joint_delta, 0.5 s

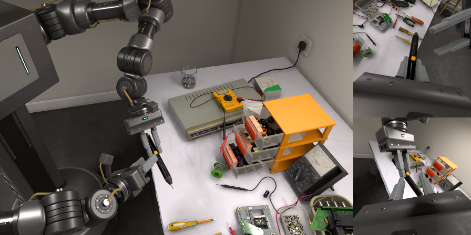R joints 71 18 -71 70 -41 31 -166, 615 62 990, -6 96 -26, 77 21 60, 40. L joints 104 33 -116 117 -40 -30 -45, 593 125 953, 59 -34 -73, -50 -87 0, 21. Torso joints 701. Camera 960 -313 1649, -39 60 -70, 84 54 -1

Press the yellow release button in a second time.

R503540329516795582430500 L500500500500500500500479
